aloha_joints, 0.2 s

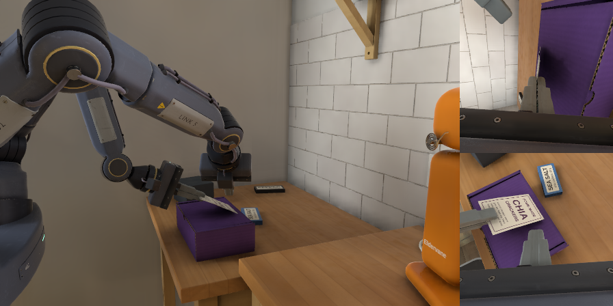R joints 10 50 28 81 -6 35 119, 610 -21 162, 26 62 -74, 92 -38 0, 0. L joints -37 53 -18 120 35 -53 76, 554 66 126, 91 4 -42, -42 -2 -91, 0. Torso joints 582. Base. Camera 376 -783 403, 29 94 -19, 95 -30 -1
[-0.650, 0.932, -0.306, 2.090, 0.611, -0.919, 1.319, 0.00, 0.183, 0.881, 0.496, 1.413, -0.113, 0.604, 2.085, 0.00, 0.582, 0.000, 0.000, 0.000]

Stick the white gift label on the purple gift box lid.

[-0.636, 0.980, -0.290, 2.105, 0.592, -0.974, 1.360, 0.00, 0.183, 0.881, 0.496, 1.413, -0.113, 0.604, 2.084, 0.00, 0.582, 0.000, 0.000, 0.000]
